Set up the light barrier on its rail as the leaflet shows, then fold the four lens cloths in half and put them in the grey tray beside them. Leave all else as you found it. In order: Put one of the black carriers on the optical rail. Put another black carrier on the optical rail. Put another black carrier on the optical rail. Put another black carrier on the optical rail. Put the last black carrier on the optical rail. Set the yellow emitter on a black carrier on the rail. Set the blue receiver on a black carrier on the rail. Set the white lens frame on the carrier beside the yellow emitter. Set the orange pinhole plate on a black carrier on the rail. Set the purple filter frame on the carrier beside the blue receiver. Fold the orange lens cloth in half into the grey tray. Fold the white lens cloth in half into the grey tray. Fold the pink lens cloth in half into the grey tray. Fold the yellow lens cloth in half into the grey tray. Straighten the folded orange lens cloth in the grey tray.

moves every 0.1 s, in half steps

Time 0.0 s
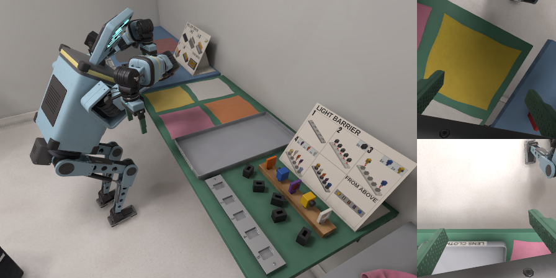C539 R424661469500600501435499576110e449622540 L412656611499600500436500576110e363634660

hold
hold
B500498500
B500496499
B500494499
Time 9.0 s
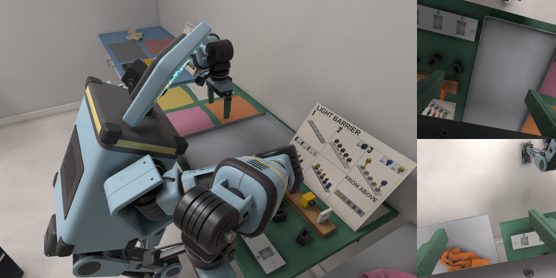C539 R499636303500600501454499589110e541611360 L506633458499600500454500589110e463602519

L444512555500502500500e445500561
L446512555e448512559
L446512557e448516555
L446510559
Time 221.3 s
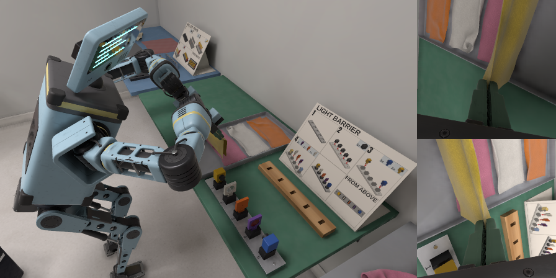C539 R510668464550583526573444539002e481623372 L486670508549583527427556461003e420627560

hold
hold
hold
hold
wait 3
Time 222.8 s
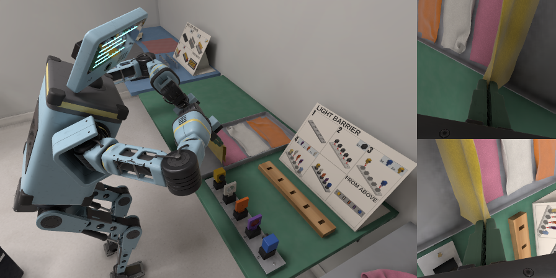C539 R509678464550582527573443539002e481627372 L486679508549583527427556460003e421631561

R493538497500498502500 L493536495
R493536495 L491536495500500502500
R489534494498500502500 L489534494499500504500
R485530492496500503500 L487530492
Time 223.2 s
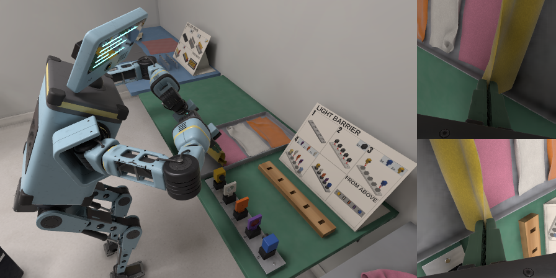C539 R507686462548584526573445540002e482631371 L484687506548584526426555460003e421635561

R480526491497500505500e502504498 L480526491498500502500
R476522488499500504500e499502492 L476522488497500505500
R471520484499500504500e497502490 L474522486497500507500
R469520483497500507500 L471522482497500507500
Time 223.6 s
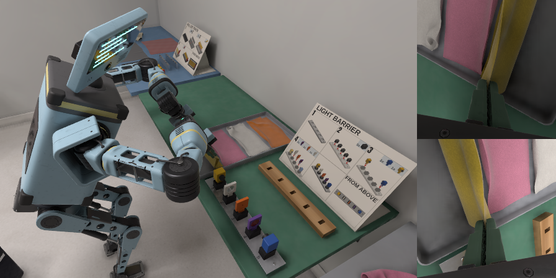C539 R502691460545586525575448541002e481632370 L478692504545586525424551459003e421638561

R471520484497500507500 L471522482497500507500
R471524484495500507500 L471522484497500507500
R472524486495500507500 L472524486495500507500
R474524486495500509500 L474524486495500509500
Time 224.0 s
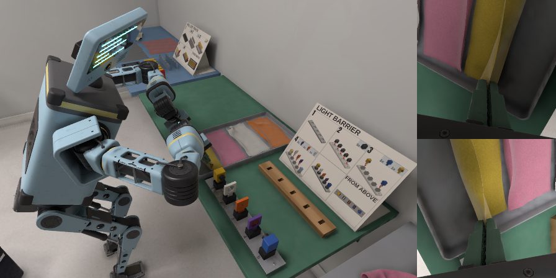C539 R496696456541589522578454542002e481634368 L472697500540589522422546457003e422641561

R474524486495500509500 L474524486495500509500
R474524486495500509500 L476522486495500509500
R478520487495500509500 L478520487495500509500
R482516489495500509500 L480518489495500509500
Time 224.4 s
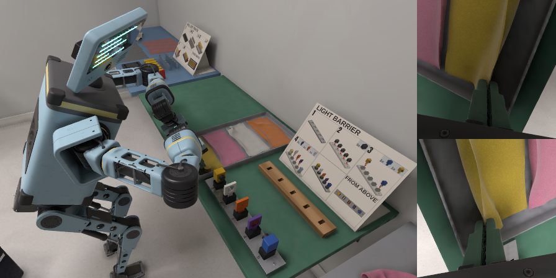C539 R490700453535592519581461544002e480636367 L466702497534592519419539456003e422645560

R487512492497500507500 L487512492
R491508495 L493506495498500502500
L495504497498500502500
hold
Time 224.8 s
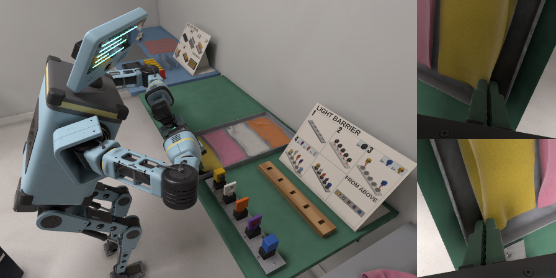C539 R489702453533593518581462544002e480636367 L465703496532593518418537456003e422646560

hold
hold
R500500500500500500516 L500500500500500500516
hold
hold
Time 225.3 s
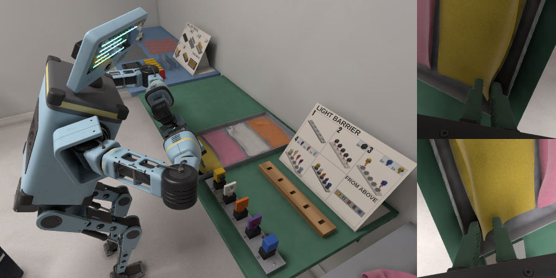C539 R489702453533593518581462544018e480636367 L465703496532593518418537456018e422646560

hold
R498498500 L500496500
R498492498 L496492501
R493484495498500502500 L492486499
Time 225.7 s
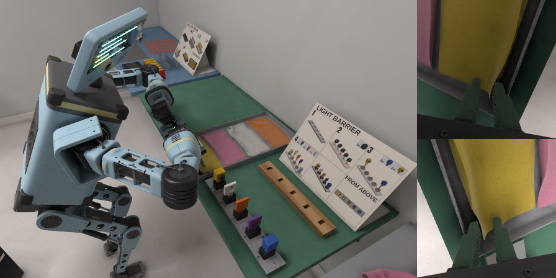C539 R488701452533593518581462544018e480636367 L465702496532593518418537456019e422646560

R489474494497502505500 L488476498498502502500
R485466492495502507504e498476500 L483466496497502507504e498492502
R478458491492500513500 L477458493494500513500e499476504
R476452491491500518506 L476454491490500516505
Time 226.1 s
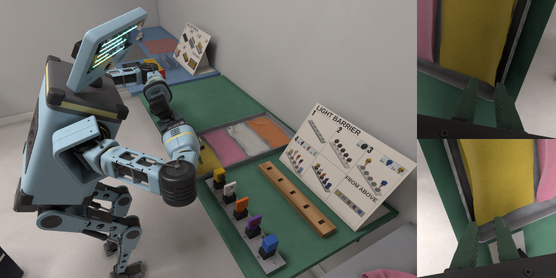C539 R485694451527595514584469545022e479631366 L461695495528595515416531455023e421642561

R479452495491502518500 L481452495491500518500
R484450502491502518504 L484452500491500518503
R487450508492500515500 L487452506490502516500
R487452510494500513503 L487452510492502513504
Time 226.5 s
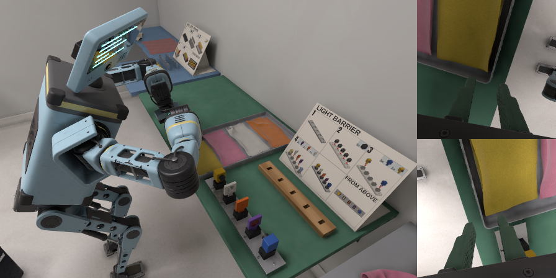C539 R481683451515599508587483546031e480626369 L457685495516598508413517454031e420638563

R488452512494500513500e506468523 L490450512494500513500e494472511
R490450516494500511503 L490450516496500511503e490464512
R493450521494502511500 L491452520496500511500e488462512
R493456521495502509500 L493456521495500509500e486468514
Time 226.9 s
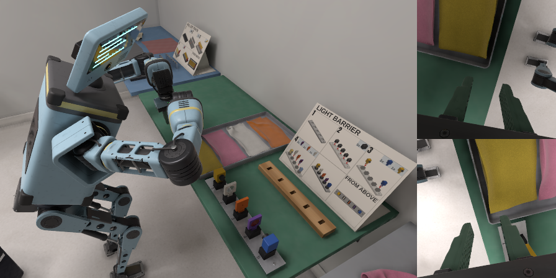C539 R479672454506600503588493546037e481620375 L455674499507600504412508454038e418631566

R497462521497500507500 L497460521495500507500e486466514
R498472516497500505503 L498472516497500505503
R500480512498500502500 L500480512e491478505
R499490508 L499490508500500502500
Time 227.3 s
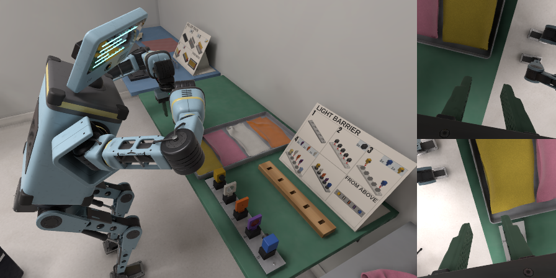C539 R478666458503600501589497546040e482616380 L454667503503600501411504454041e415625568

hold
hold
hold
B502502500
B507506500
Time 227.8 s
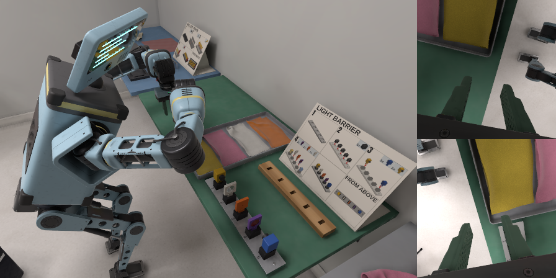C539 R478665458503600501589497546040e482616381 L454666503503600502411503454041e415625569

B515511500
B524516500
B531522500
B537526500
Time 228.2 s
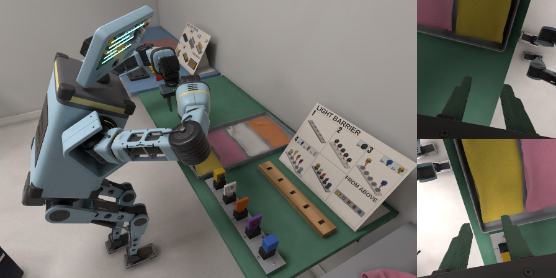C539 R484665468503600501589497546040e488616391 L460666513503600502411503454041e420625579

B542530500
B546532500
R502500502 B549534499
B550535499
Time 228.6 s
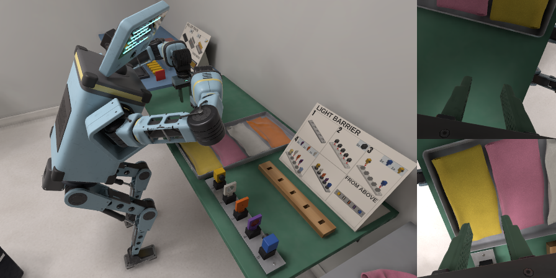C539 R495665490503600501589497546040e499616412 L471666535503600502411503454041e432625601

B550536500
B548535500
B545532500
B542529500
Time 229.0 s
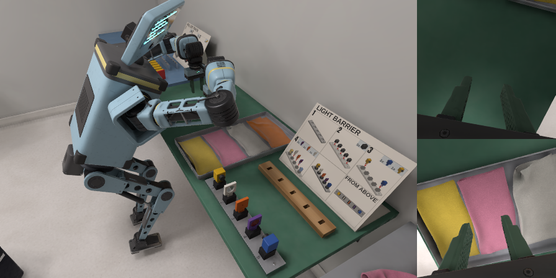C539 R507665513503600501589497546040e511616436 L483667559503600501411503454041e444625624

B537526500
B531522500
B523517500
B516511500
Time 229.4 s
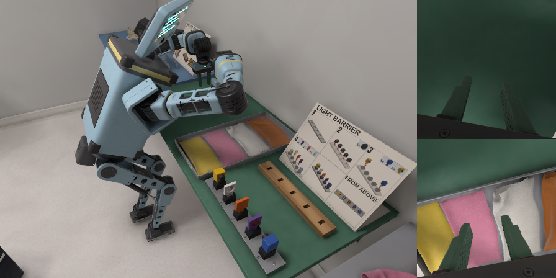C539 R515665529502600501589498546040e519616451 L491667574503600501411503454041e451625639

B508505500
hold
hold
hold
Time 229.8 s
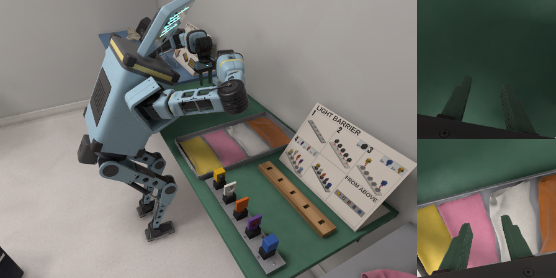C539 R516665530503600501589497546040e520616453 L492666575503600501411503454041e453625641

hold
hold
hold
hold
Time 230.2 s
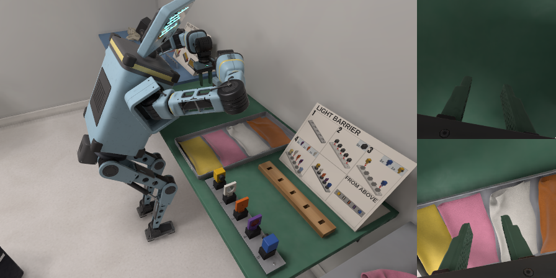C539 R516665530503600501589497546040e520616453 L492666575503600501411503454041e453625641

R502500500500496500500
R505500503500492500500
R509500505500486500500
R513500506500480500497
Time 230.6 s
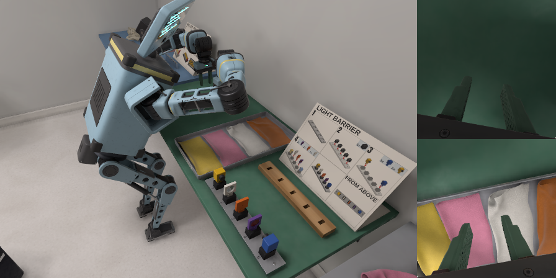C539 R517665531503600501586497552040e520616453 L492666576503600501411503454041e453625641

R517502507500474498500
R520502509498470498500
R522504509498468498500
R524504510500466498500
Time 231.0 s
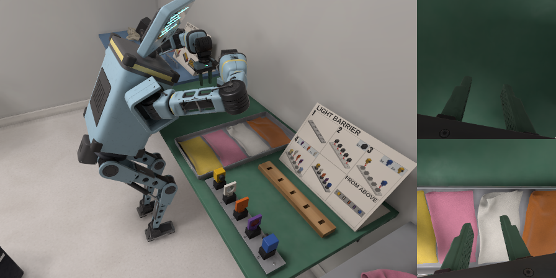C539 R521665533503600501572497569037e521618455 L492666576503600501411503454041e453625641

R524504510500466500500
R526504512500468500497
R526506512500468498500e503502510
R526506512498466498500e504502516
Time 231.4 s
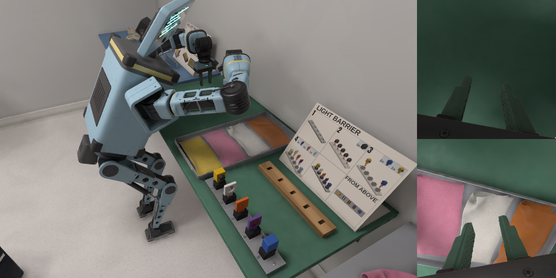C539 R527667535504600502552497585034e523619457 L492666576503600501411503454041e453625641

R528506514498466498500e504502516
R531508516500468498497
R533510515500468498500
R533512515500466500497
